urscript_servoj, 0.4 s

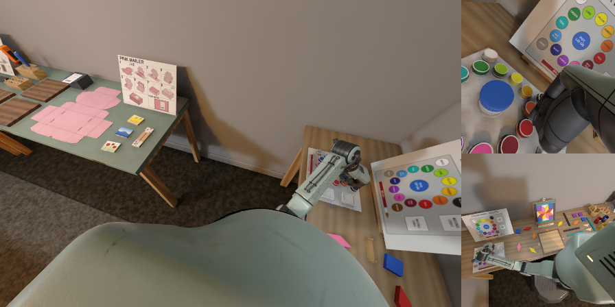R joints 16 27 89 -30 -93 48, 657 -257 49, 0 0 -100, 31 -95 0, 0, tips 28 53 96, 23 57 149, 8 53 90, -13 48 80. Torso joints 576. Base. Camera 91 38 765, 49 29 -82, 51 -86 0
servoj([0.2773, 0.4703, 1.5468, -0.5192, -1.6157, 0.8415])
rq_move(255)
set_thumb([0.028, 0.053, 0.096])
set_index([0.023, 0.057, 0.149])
set_middle([0.008, 0.053, 0.090])
set_ring([-0.013, 0.048, 0.080])
set_torso([0.576])
set_base([0.000, 0.000, 0.0000])

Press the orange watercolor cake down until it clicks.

servoj([0.3040, 0.4904, 1.4251, -0.5089, -1.5176, 0.8699])
set_base([0.000, 0.000, 0.0003])
